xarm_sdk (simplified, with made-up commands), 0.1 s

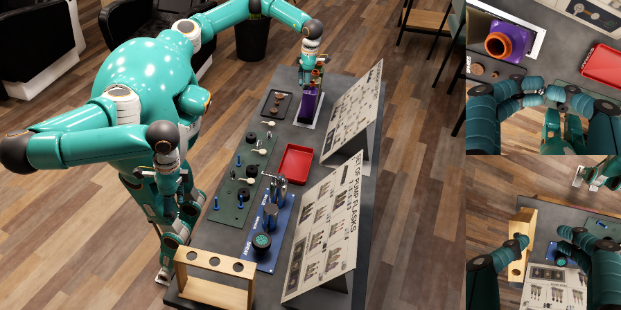R 269 -434 1092, 0 0 -100, -26 97 0, 36, tips 0 -27 145, 12 26 147, -12 26 147. L 465 336 1013, -1 -1 -100, 30 -95 0, 1, tips 0 11 129, 12 -7 130, -12 -7 130. Base. Camera 605 -985 1866, -23 69 -69, 95 31 0
right.set_servo_cartesian([269.1, -433.6, 1092.1, -179.8, -0.2, -164.8])
right.set_gripper_position(244)
right.move_thumb(0.0, -27.5, 145.5)
right.move_index(11.5, 25.7, 146.5)
right.move_middle(-11.5, 25.9, 146.7)
left.set_servo_cartesian([464.8, 335.6, 1012.7, 179.8, 0.5, 17.7])
left.set_gripper_position(9)
left.move_thumb(0.0, 11.0, 129.4)
left.move_index(11.5, -7.4, 130.4)
left.move_middle(-11.5, -7.4, 130.5)
base.move(0.0, 0.0, 0.0)

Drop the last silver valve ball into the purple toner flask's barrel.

right.set_servo_cartesian([269.3, -434.0, 1092.0, -179.8, -0.2, -164.8])
right.set_gripper_position(242)
right.move_thumb(0.0, -27.3, 145.5)
right.move_index(11.5, 25.8, 146.5)
right.move_middle(-11.5, 26.1, 146.6)
left.set_servo_cartesian([477.0, 378.6, 1023.7, 180.1, 0.3, 17.8])
left.set_gripper_position(0)
left.move_thumb(0.0, 9.8, 128.9)
left.move_index(11.5, -6.2, 129.9)
left.move_middle(-11.5, -6.3, 130.0)
base.move(0.0, -0.1, 0.0)
